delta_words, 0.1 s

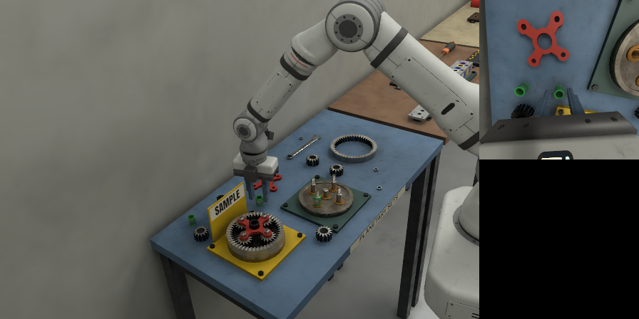R -30 784 1021, 1 100 -1, 92 -1 -40, 32. Base. Camera 814, -6 54 84, 99 11 0

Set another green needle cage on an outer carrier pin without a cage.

R down 7 tipaway 0 close 15 B500500500
